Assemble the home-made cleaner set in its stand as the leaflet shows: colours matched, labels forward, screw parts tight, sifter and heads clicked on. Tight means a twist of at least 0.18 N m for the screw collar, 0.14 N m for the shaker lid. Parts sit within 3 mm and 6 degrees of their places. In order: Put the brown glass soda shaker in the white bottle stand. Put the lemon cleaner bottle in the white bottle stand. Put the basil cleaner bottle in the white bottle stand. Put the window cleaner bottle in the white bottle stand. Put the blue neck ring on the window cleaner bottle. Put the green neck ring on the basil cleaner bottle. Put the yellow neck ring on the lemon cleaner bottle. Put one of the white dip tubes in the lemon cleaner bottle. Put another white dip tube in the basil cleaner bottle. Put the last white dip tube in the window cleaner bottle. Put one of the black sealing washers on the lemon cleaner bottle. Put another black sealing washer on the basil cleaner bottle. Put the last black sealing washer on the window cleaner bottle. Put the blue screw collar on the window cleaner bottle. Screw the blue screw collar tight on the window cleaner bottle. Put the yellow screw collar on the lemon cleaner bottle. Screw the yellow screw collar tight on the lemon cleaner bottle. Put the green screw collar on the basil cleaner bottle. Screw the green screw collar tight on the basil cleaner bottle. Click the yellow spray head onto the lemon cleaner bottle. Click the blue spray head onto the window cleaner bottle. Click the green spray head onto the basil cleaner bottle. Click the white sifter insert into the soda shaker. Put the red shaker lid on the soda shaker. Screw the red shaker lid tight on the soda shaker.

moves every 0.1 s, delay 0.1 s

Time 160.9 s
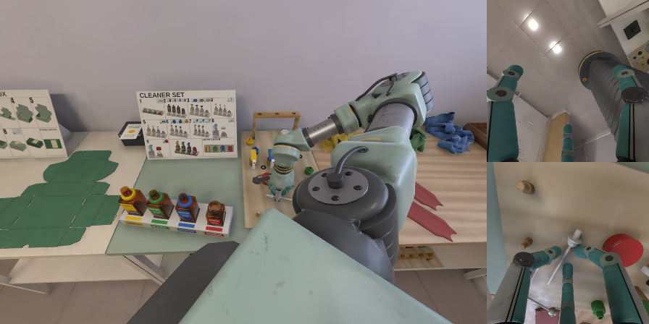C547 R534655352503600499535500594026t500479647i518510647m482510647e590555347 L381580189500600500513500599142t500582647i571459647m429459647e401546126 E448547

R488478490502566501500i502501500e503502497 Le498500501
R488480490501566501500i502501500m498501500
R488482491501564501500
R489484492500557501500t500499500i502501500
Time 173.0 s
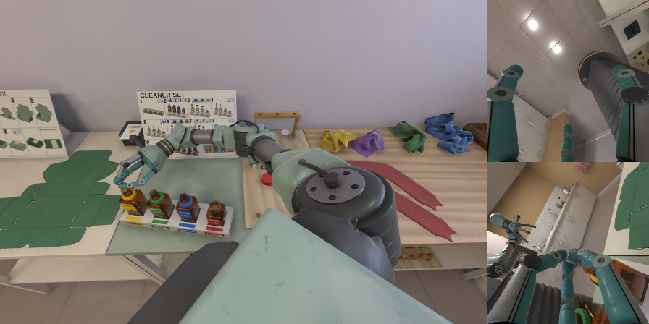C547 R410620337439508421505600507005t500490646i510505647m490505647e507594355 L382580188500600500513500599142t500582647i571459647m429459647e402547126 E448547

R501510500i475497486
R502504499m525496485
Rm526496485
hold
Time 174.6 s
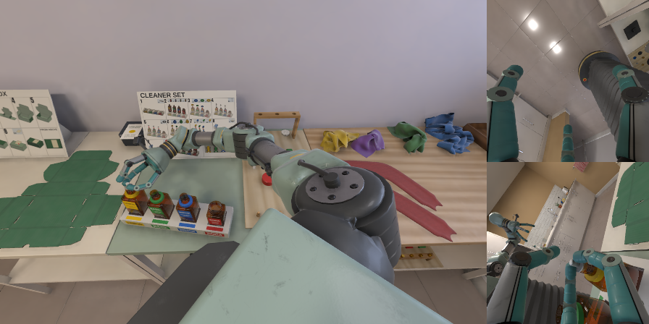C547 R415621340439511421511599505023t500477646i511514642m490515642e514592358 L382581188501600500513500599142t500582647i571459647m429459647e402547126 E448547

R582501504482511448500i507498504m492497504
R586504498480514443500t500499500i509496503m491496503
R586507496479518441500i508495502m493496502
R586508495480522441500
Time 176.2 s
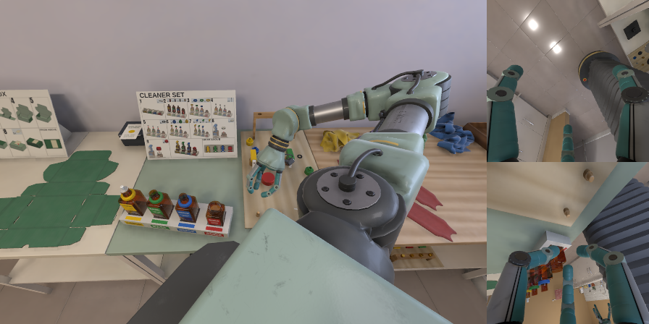C547 R517633340466583456497453412032t500476646i521512646m479512646e596553342 L381580189500600500513500599142t500582647i571459647m429459647e401547126 E448547

R584509494500556466500
R584509494502558468500t500499500e531474448
R583509495504559471500e529476446
R581509495506559474500e525482446
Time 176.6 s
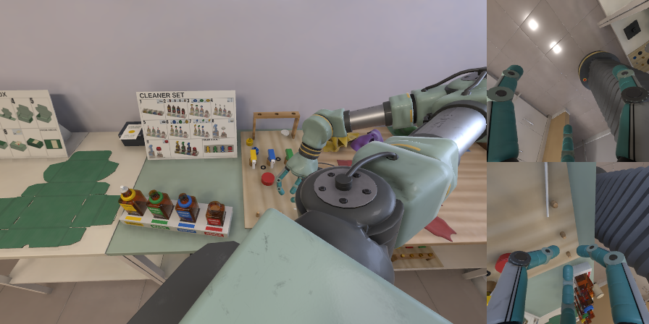C547 R547637339480595475425469441033t500476646i521512646m479512646e611543321 L381580189500600500513500599142t500582647i571459647m429459647e401547127 E448547

R576509495507555479500
R569508495508550483500
R559506496508543487500
R548505496508536489500
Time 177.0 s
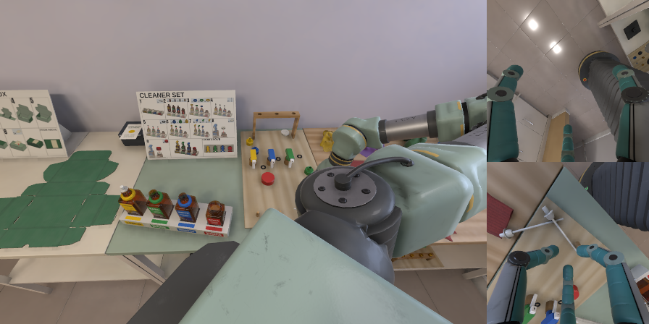C547 R571640339493599491400492494033t500475646i521512646m479512646e617539305 L381580189500600500513500599142t500582647i571459647m429459647e401546127 E448547

R536504497506527492500
R526503498505519495500
R515501499503511497500
hold
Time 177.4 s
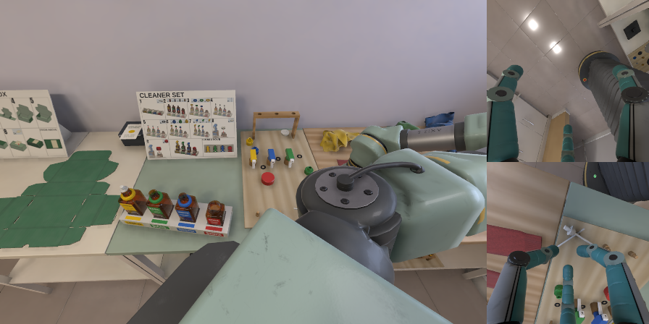C547 R583642338500600499403500523033t500475646i521512646m479512646e619539298 L381580189500600500513500599142t500582647i571459647m429459647e401546127 E448547

hold
hold
hold
hold
hold
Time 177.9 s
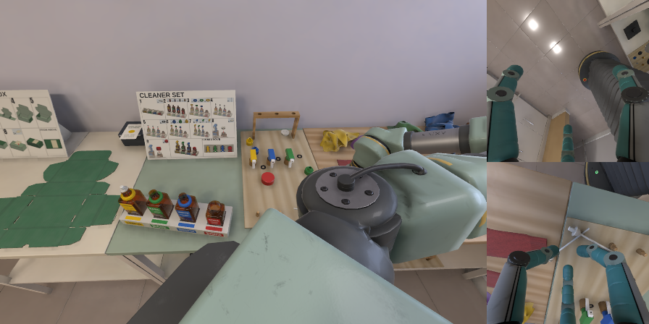C547 R584642338501600500403501526033t500475646i521512646m479512646e619539297 L381580189500600500513500599142t500582647i571459647m429459647e401546127 E448547

hold
R500500499
hold
hold
R500499500
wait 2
R502511492
R504523485
R505534479
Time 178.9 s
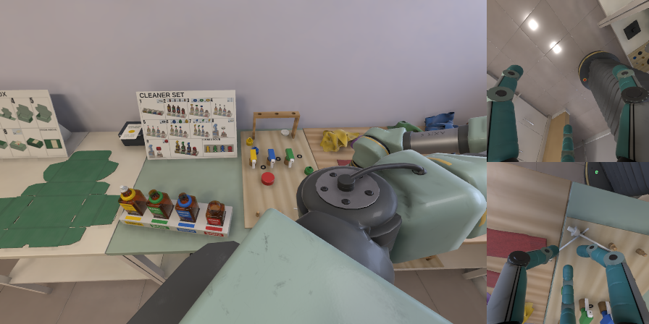C547 R584643337501600500404501526033t500475646i521512646m479512646e620541297 L381580189500600500513500599142t500582647i571459647m429459647e401546127 E448547

R505537479
R503536484
R502532491
R501522496
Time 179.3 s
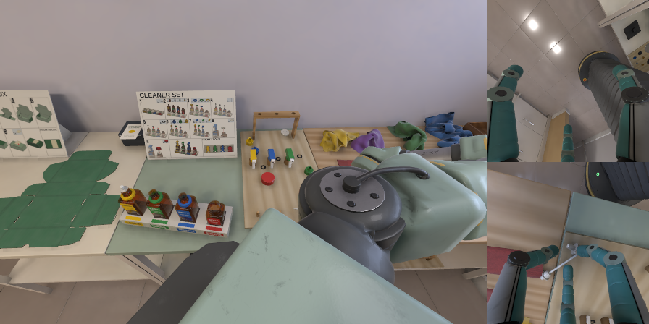C547 R585655332501600500403501526033t500475646i521512646m479512646e621548297 L381580189500600500513500599142t500582647i571459647m429459647e401546127 E448547

hold
hold
hold
hold
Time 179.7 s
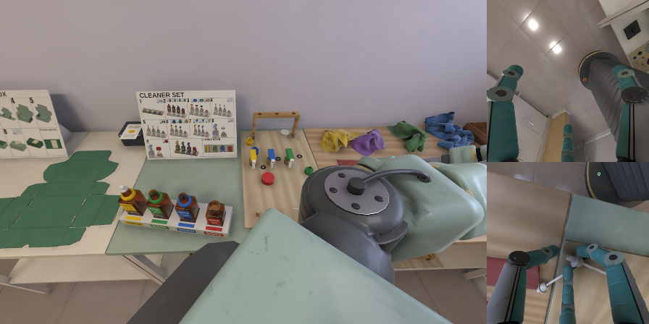C547 R585659331501600500403501526033t500475646i521512646m479512646e621551297 L381580189500600500513500599142t500582647i571459647m429459647e401546127 E448547

Rt500504500i497498500m504498500
hold
Rt500504500i497498500m504497500
Rt500504500i496498500m504497500
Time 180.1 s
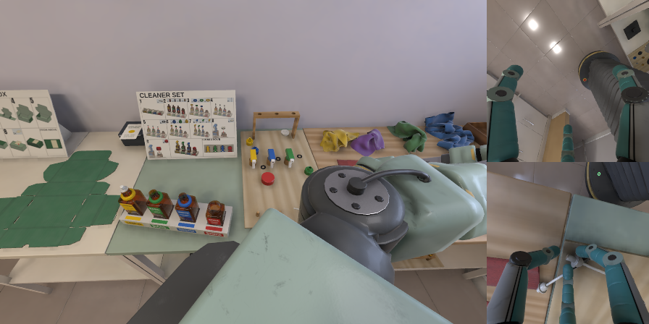C547 R585659331501600500403501526027t500479646i519511646m482511647e621551298 L381580189500600500513500599142t500582647i571459647m429459647e401546127 E448547

Rt500504500m500499500
Rt500504500i496498500m500501500
Rt500504500i496498500
Rt500504500i496498500m499501500
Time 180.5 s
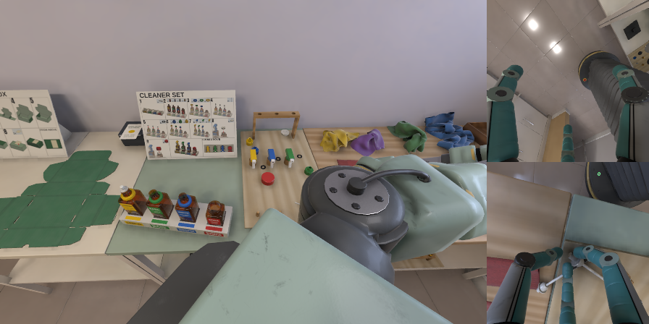C547 R585659331501600500403501526020t500483646i515509646m483510647e621551298 L381580189500600500513500599142t500582647i571459647m429459647e401546127 E448547

Rt500504500i496498500
Rt500504500i496498500
Rt500504500i496497500
Rt500501500i498498499m503498499
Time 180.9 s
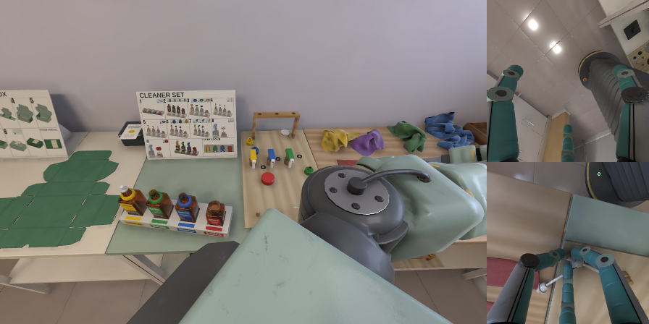C547 R585659331501600500403501526015t500488646i511507647m482510647e621551298 L381580189500600500513500599142t500582647i571459647m429459647e401546127 E448547

Rt500504498i494496497m508495497
Rt500506497i492496495m511494496
hold
hold
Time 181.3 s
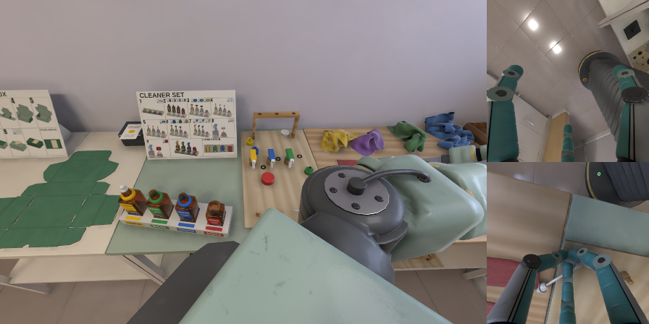C547 R585659331501600500403501526005t500493645i508503645m487507645e621551298 L381580189500600500513500599142t500582647i571459647m429459647e401546127 E448547

Rt500502499
hold
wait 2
R492486500498494502500
R481472501496485504500
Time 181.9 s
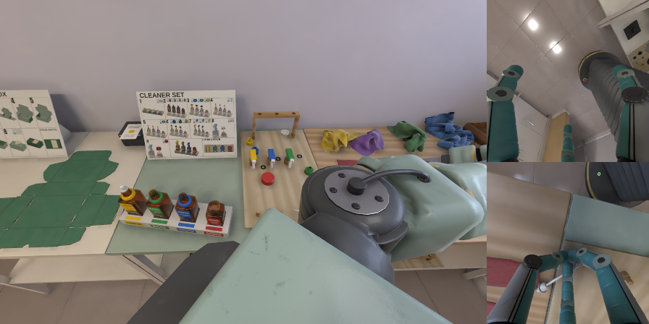C547 R585659331501600500403501526004t500493645i508503645m487507645e621550298 L381580189500600500513500599142t500582647i571459647m429459647e401546127 E448547

R462462502493469508500e490470527
R445461503490455512500e484472542
R432463503489445517500t500502499e481480549
R426464503490441521500i496498499e478488551
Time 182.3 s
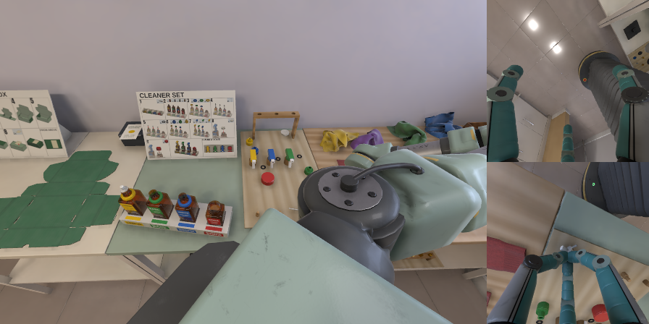C547 R573649332494599491400493493000t500494644i505503643m491505644e616542309 L381580189500600500513500599142t500582647i571459647m429459647e401547127 E448547

R514506499502511497500t500497502i503501503m499501503e505502489
hold
Rm500500503
Rt500501500i499499500m501499500
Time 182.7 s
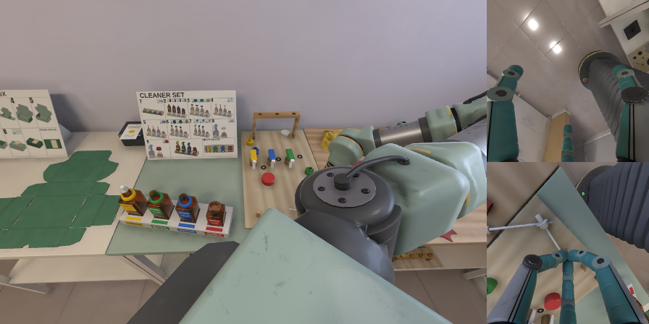C547 R569647332492599488402490482004t500491646i508505646m490506646e618542306 L381580189501600500513500599142t500582647i571459647m429459647e402547126 E448547

Rt500505498i494496497m505497497
Rt500499500i501500500m502499499
Ri501501501m500500501
Rm500500501
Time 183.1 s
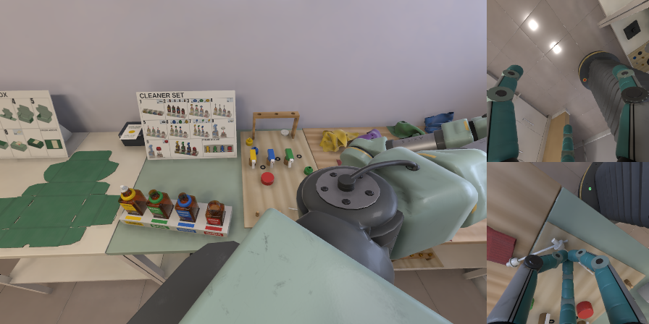C547 R573649332494599491400493495002t500491646i507504646m492505646e617542306 L381580189500600500513500599142t500582647i571459647m429459647e400547127 E448547

hold
hold
R504488503501505497500t500496501i504502500m496502500
R507478508503511495500t500496500
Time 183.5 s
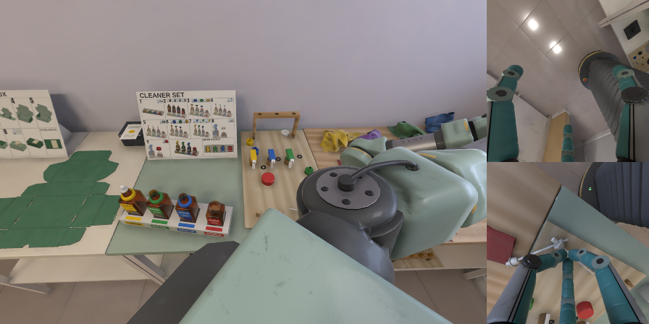C547 R573649332494599491400494495004t500490646i508505647m492505647e618542306 L381580189500600500513500599142t500582647i571459647m429459647e401547127 E448547

R510475514504519492500t500489500i510506500m490506500
R512480516505523490500t500497500i503502500m497502500
R511487515505522491500t500491500i509505500m492505500
R510492512505517493500t500493500i507504500m493504500
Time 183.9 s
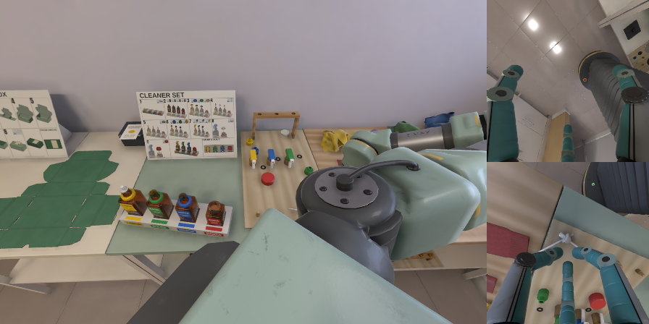C547 R576642336501600496401502514019t500482647i515509647m485509646e618539304 L381580189500600500513500599142t500582647i571459647m429459647e401547127 E448547

R506496507503510496500
hold
hold
R501499500
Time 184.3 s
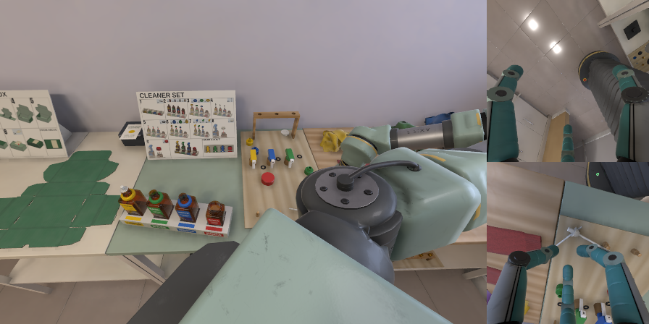C547 R578641338506600499404506526034t500475647i521513647m478513646e618540304 L381580189500600500513500599142t500582647i571459647m429459647e401547127 E448547

hold
hold
R503511492
R505523485
R506533479
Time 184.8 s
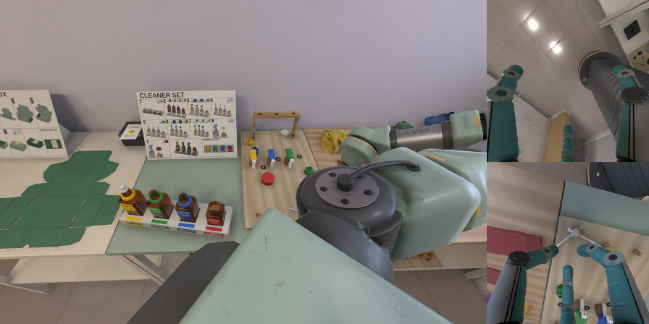C547 R579644337506600498404506526035t500475647i522513647m478513647e618541304 L381580189500600500513500599142t500582647i571459647m429459647e401547127 E448547

R507537479
R506535484
R504532491
R502521496
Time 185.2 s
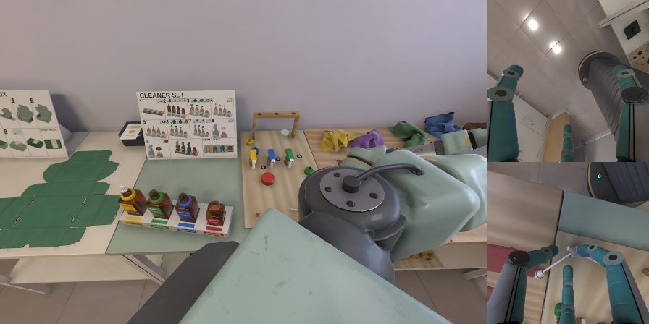C547 R580655332506600499404506526035t500475647i522513647m478513646e619548304 L381580189500600500513500599142t500582647i571459647m429459647e401547127 E448547

hold
R501503499
hold
hold
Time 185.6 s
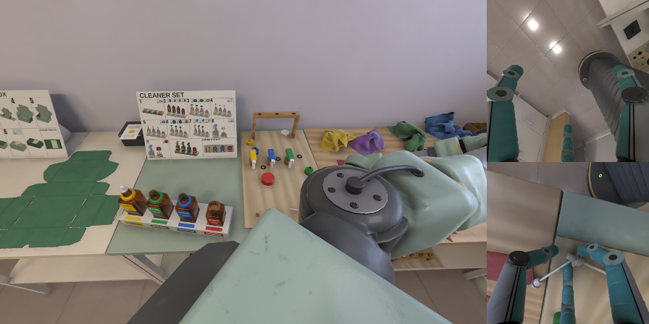C547 R581658331506600499404506526035t500475647i522513647m478513646e619550304 L381580189500600500513500599142t500582647i571459647m429459647e401547127 E448547

Rt500504500i496497500m503498500
Rt500505500i495497500m504498500
Rt500505500i495497500m504498500
Rt500505500i495497500m504498500
Rt500505500i495497500m504497500
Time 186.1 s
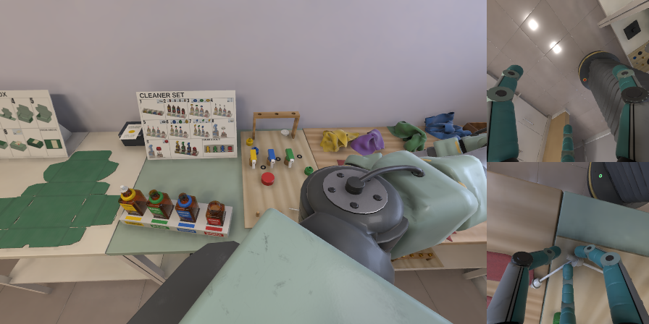C547 R581658331506600499404506526026t500479647i518510647m481511647e619550305 L381580189500600500513500599142t500582647i571459647m429459647e401547127 E448547

Rt500505500i495497500m504497500
Rt500505500i495497499m504497500
Rt500505500i495497499m505498500
Rt500505500m505498500
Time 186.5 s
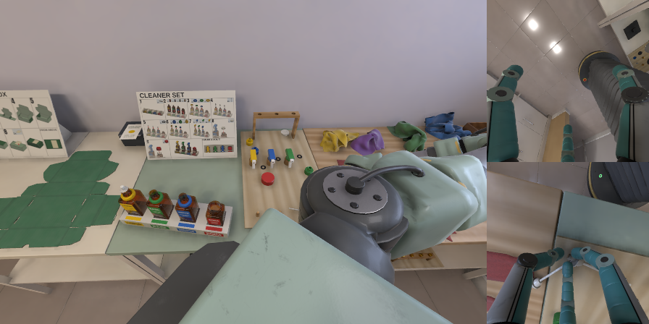C547 R581658331506600499404506526013t500486647i512507647m486508647e619550305 L381580189500600500513500599142t500582647i571459647m429459647e401547127 E448547

Rm505498500
Rt500501499i498499499m503498498
Rt500503497i494497496m506497495
Ri493497496m506497496
